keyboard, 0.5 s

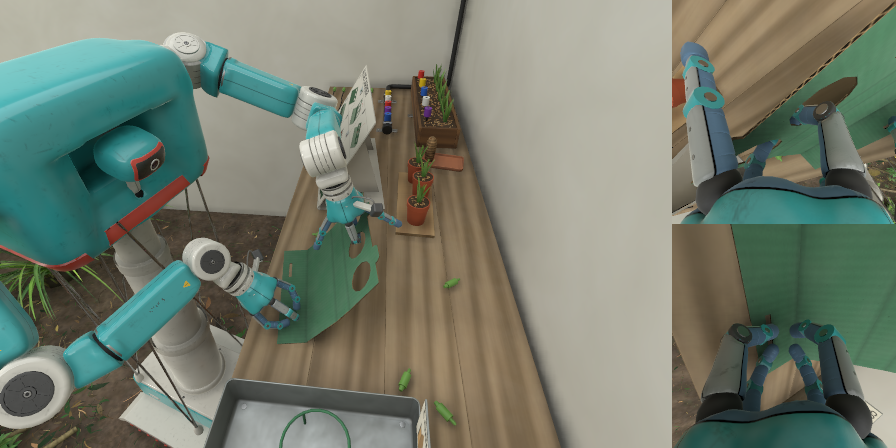R -103 637 458, 61 79 2, 58 -44 -69, 21, tips 0 -17 123, 18 0 123, 0 17 123, -18 0 123. L 41 537 579, 31 95 0, 5 -1 -100, 0, tips 0 5 111, 89 0 115, 0 -3 111, -91 0 113. Camera 656, -1 65 76, 100 1 0

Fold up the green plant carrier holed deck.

R> z12 L> a72 r36 s4 i1 l14 index -8 0 4 ring 7 0 5
